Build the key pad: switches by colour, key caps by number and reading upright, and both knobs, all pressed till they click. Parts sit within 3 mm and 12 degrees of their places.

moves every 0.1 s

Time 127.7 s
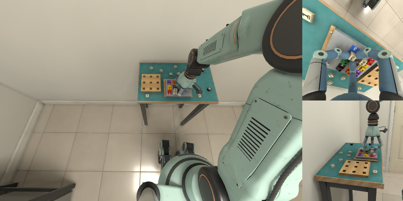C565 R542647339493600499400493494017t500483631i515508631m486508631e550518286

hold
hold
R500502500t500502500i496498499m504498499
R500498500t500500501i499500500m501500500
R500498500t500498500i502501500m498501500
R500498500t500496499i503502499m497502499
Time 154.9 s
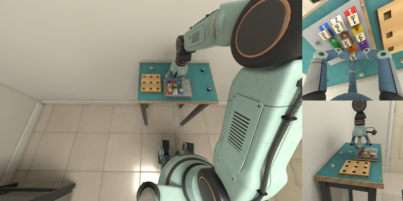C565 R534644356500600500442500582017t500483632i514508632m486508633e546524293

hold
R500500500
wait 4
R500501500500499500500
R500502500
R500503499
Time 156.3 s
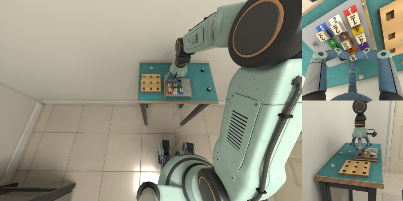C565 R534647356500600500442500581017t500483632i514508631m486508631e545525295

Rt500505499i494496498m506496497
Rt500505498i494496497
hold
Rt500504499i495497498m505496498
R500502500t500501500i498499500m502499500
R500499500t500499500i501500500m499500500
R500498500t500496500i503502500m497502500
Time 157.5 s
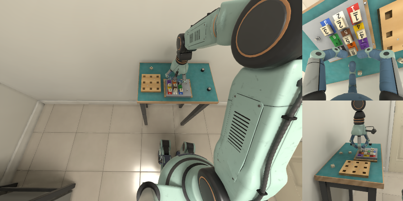C565 R536643359500600500434500575026t500478632i518510632m482510632e546525295

R522515545500464501500m499501501
R521515542500465501500
R513511525501477500500
R504506509
hold
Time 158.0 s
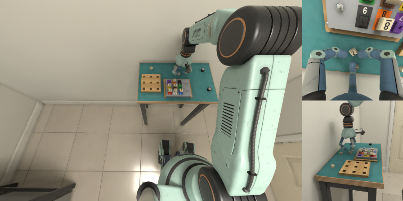C565 R543650375500600500407500537028t500478633i519511632m481511633e549537306

hold
hold
hold
hold
R499504500
R499507500
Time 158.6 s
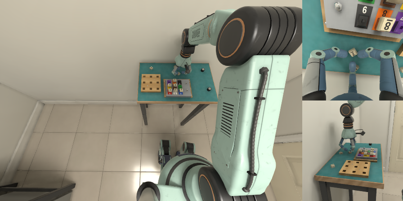C565 R543651376500600500407500537028t500478633i519511632m481511633e549537306

R500509500
R500509500t500506500i496498500m504498500
R500507500
R500504500i496497500m504498500
Rt500504500i496497500m504497500
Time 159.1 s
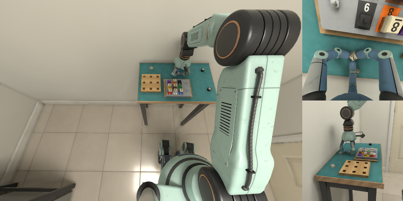C565 R543654376500600500407500537018t500483633i515509633m485509633e549539307

Ri496497500m504497500
Rt500500499i498499499m502499499
Rt500501497i496498496m504498496
Rt500502497
R500501500
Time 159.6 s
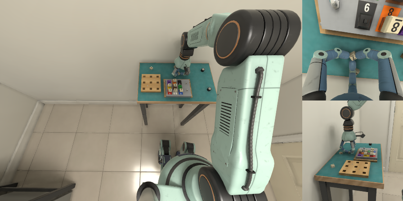C565 R543654375500600500407500537017t500483632i514508632m486508632e549539307

Rm504498498
Rt500503498i495498497m505497497
R500496500
R500489500t500503499i497498498m504498498
R491478490499510500500
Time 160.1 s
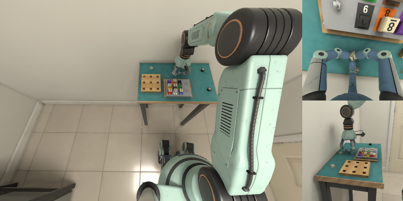C565 R543652375500600500407500537017t500483632i514508632m486508632e549538306

R474467473500529500500
R462472460500541499500t500503498i496498498
R459490455500545499500i496497498m505497497
R469505465499536500500t500504497i495497497m506496496
R485506483499518501500i495496496
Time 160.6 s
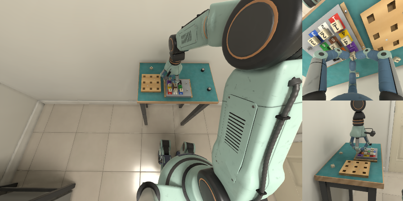C565 R526644356500600500451500587017t500483632i514508632m486508632e543525294

R497503497
Rt500503498i496497497m505497497
R500501500i497498498m504498498
hold
hold
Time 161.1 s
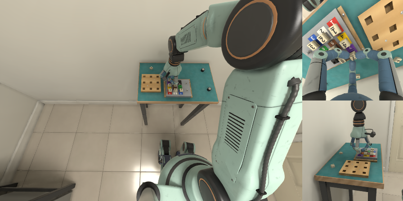C565 R526644356500600500452500588017t500483632i514508632m486508632e542525294

hold
R500500500500499499500
R500500499
R500501499499499499500
hold
R500502500
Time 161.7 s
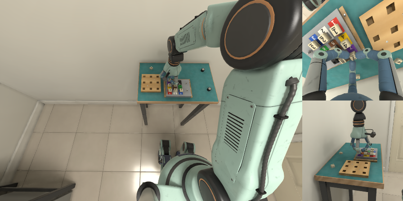C565 R526645355501600499451502587017t500483632i514508632m486508632e542525294

R500503500
R500505500
R500507500
R500507499
R500509499i497497498m504497497
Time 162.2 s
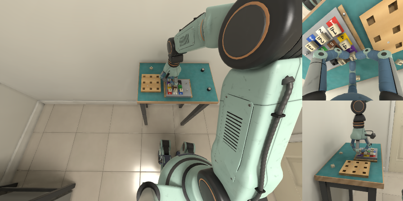C565 R526646356501600499451501587017t500483631i514508631m485508632e542526295

Ri496496498m505496497
Rt500504498i494496497m507496496
hold
Rm507497497
Rt500503499i495497498m505497498
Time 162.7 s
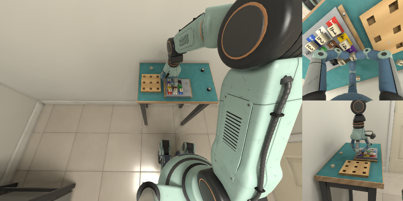C565 R526647356501600499451502587017t500483631i514508631m485508631e541526295

R499503499t500501500i498499500m502499500
R499499499t500499500i501500500m499500500
R500499499t500498500i502501500m498501500
R500498499
R500493500
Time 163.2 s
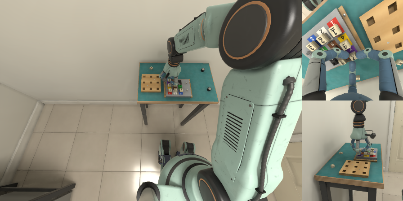C565 R526646355501600499451502587021t500481631i516509631m484509631e542526295

R500488502t500499500
R503491509500502500500t500499501i501501501m499501501
R508497518500505500500t500497501i503502501m498502501
R515500536501511500500
R521501551501516500500m498501501
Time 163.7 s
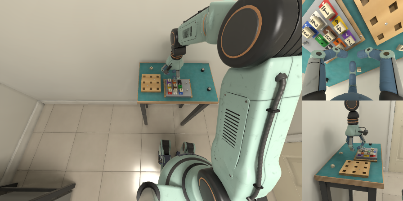C565 R530643367501600499461501592026t500479632i518510632m482510632e543528298

R524507558501517500500
R523512556501516501500m499501500
R518514542501513500500
R511514526501508500500
R504510512501504500500
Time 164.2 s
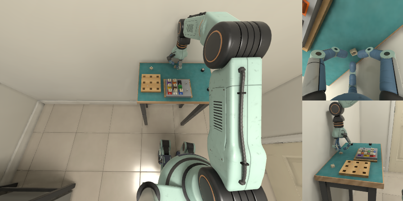C565 R539648388500600499483501598028t500478632i519511632m481511632e546547312

R501506504
hold
R500501499
hold
hold
hold
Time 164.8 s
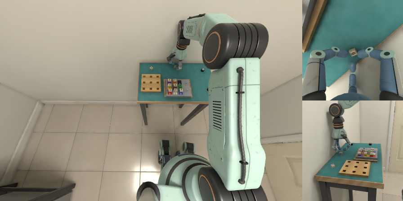C565 R539650390500600500484500599028t500478632i519511632m481511632e547549313

R500504500
R500507500
R500509500
R500509500t500505500i496498500m504497500
R500508500
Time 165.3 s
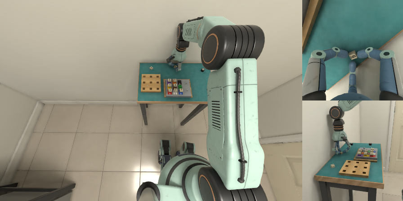C565 R539653390500600500484500599024t500480632i517510632m482510632e546550314

R500505500
Rt500503500i496498500m504498500
Rt500500501i496498500m504498500
Rt500499500i500499500m501500500
Rt500501498i497498497m503498497
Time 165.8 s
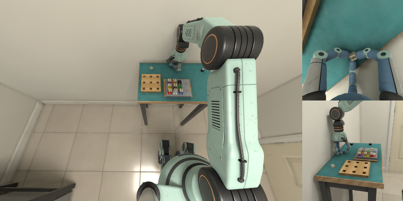C565 R539654390500600500484500599018t500482633i514508633m485508633e546551314

Rt500503498m504498497
Rt500504498i496498497m504497497
R500499500i496498498
R500492500t500504498i495497497m505496497
R500484499i496498498m504497497
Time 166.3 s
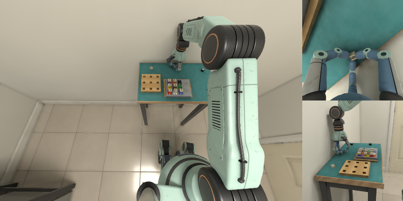C565 R539652389500600500484500599017t500483632i514508632m486508632e547550314

R501473493500505500500
R501468483500513500500
R501477468500524500500
R502491454500534500500
R503499446499540500500
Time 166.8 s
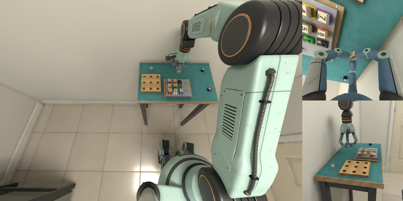C565 R540642373500600501525499597017t500483632i514508632m486508632e548534303

R503500445499542500500t500504498i495497497m505496497
R503499445499542499500t500505497i494496496m506495496
R502500449499539499500
R501504461499529500500
R501508476499518500500
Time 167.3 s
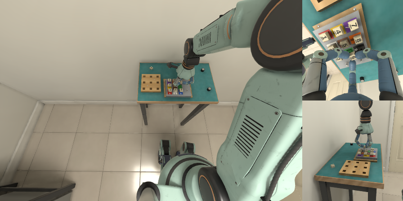C565 R542642349500600501577500563017t500483632i514508632m486508632e549520288

R501508490499508500500
R500505498500502500500
R500502500
hold
hold
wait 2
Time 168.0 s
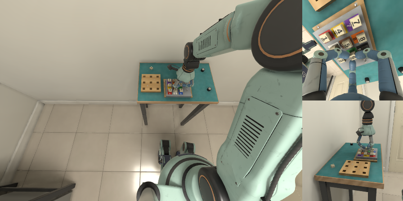C565 R542645346500600500582500558017t500483632i514508632m486508632e549519288

R501500500499503500500
R501501500498505500500
R501502500499504500500
R500503500
R500505500
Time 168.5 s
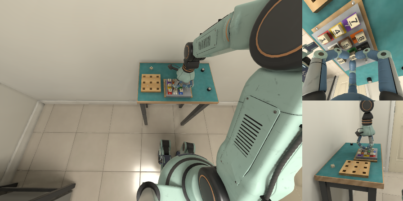C565 R542646346500600499585501553017t500483632i514508632m486508632e549520289

R500507500
R500507500
R500509500
hold
R500508500t500505498i493497497m507497496
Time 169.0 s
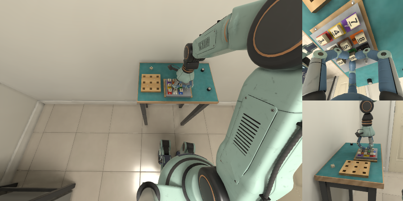C565 R542647347499600499585501553017t500483632i514507631m486508631e549521290

hold
hold
R500503500t500503499i497498499m504498499
R500499500t500499500i500499500m501500500
R500499500t500498500i502501500m498501500
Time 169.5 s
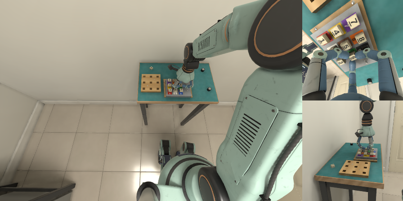C565 R542646347500600499585501553017t500482632i514507631m486508632e549521289

R500498500t500496500i504502500m496502500
R500493500i503502500
R499487501i503502500
R494490505500499500500i502502501m498501501
R487497512501498500500t500499501
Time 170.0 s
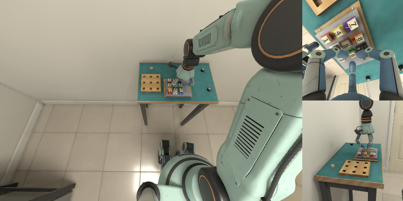C565 R540643348500600499584501554026t500479632i518510632m481510632e549519288

R474501524502495500500i501501501m499501501
R463500534503493500500
R457500539504492500500
R455501540505491500500
R454501541504491500500
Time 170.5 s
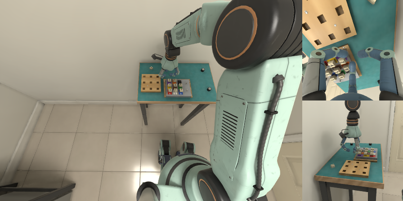C565 R519643367500600505576497565028t500478633i519511632m481511633e540528297

R454501541504491500500
R456506540505492499500
R459511537505492499500
R469514528504494500500
R482514517502496501500
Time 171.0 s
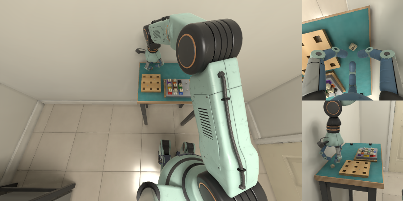C565 R499647385500599511566491575028t500478633i519511632m481511633e528544307

R492510508
R498506503
R500503501501500500500
R501501500
hold
hold
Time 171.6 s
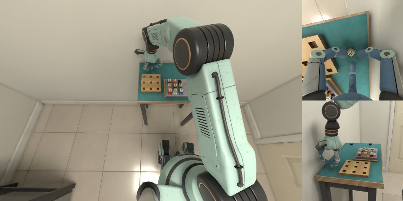C565 R497649387500599512565491575028t500478633i519511632m481511633e527548309

hold
R500504499
R501507499
R501509499
R500509499t500506500i496498500m505498500
R500508500
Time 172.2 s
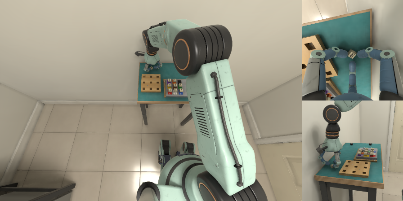C565 R498653386500599512565491575026t500479633i518510632m482510633e527549310

R500505500i496498500m505497500
Rt500504500i496498500m505497500
Ri498499500m500499500
Rt500500499i498499499m502499498
Rt500501497i495497496m505497496
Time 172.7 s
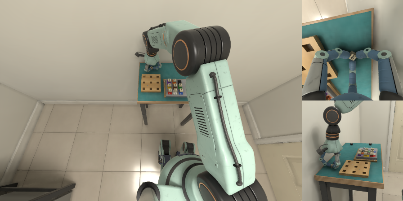C565 R498654387500599512565491575017t500484633i515509633m486508633e527549310

Rt500502497i493496495m507496495
Ri495497496m505498497
R500499500
R500493500i494498496
R501484500500499500500m505498497
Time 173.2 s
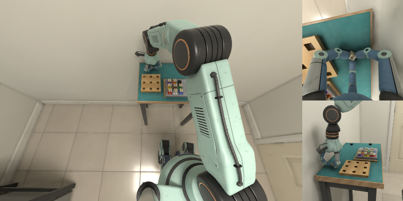C565 R498652386500599512565491575017t500484632i515508632m486508632e527549309

R504473497500494499500
R509467494499488499500t500502499
R517477488498476499500i494497496
R525492483497465498500t500503499i493497496m506498497
R529499479496460498500i493497495m507497496
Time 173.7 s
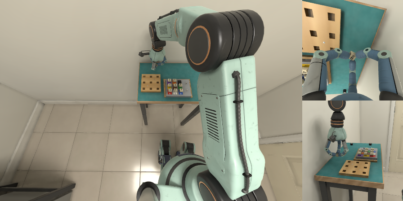C565 R506642380498600509529492595017t500484632i515508632m486508632e532539304

R531500478496459498500i492497495
R531500478497457499500
R531500479497457500500
R531500479497457500500
R531500478498457500500
